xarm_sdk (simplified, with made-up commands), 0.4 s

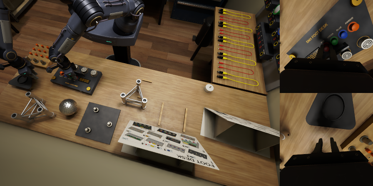R 531 -349 65, 0 0 -100, -75 -67 0, 26. L 463 -103 59, 0 1 -100, -74 -67 0, 18. Base. Camera 809 423 858, -39 -7 -92, -25 97 3
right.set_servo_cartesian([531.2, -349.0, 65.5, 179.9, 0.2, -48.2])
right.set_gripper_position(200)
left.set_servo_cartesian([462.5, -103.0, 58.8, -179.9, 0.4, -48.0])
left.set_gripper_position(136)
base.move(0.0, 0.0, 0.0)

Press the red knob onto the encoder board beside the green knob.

right.set_servo_cartesian([531.2, -349.0, 65.4, 179.9, 0.2, -48.2])
left.set_servo_cartesian([462.2, -102.6, 50.4, -179.8, 0.4, -48.0])
left.set_gripper_position(0)
base.move(0.0, -0.1, 0.0)
